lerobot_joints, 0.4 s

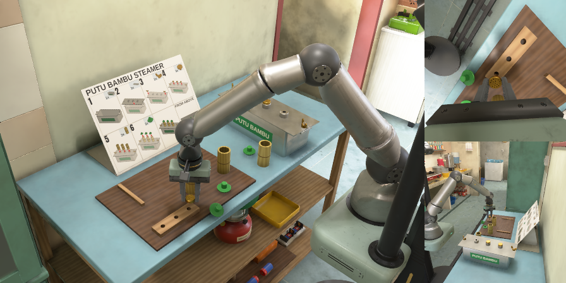R joints -47 34 -3 95 2 50 91, 427 388 65, 0 0 -100, 73 68 1, 28. Torso joints 422. Camera -256 1012 896, 57 -59 -57, -71 -70 2
{"j1.pos": -47.3, "j2.pos": 34.0, "j3.pos": -3.1, "j4.pos": 95.3, "j5.pos": 2.2, "j6.pos": 50.4, "j7.pos": 90.5, "grip.pos": 25, "t1.pos": 422.5}

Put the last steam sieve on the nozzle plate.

{"j1.pos": -43.3, "j2.pos": 22.4, "j3.pos": -6.7, "j4.pos": 102.2, "j5.pos": 3.1, "j6.pos": 55.5, "j7.pos": 92.5, "grip.pos": 17, "t1.pos": 422.4}
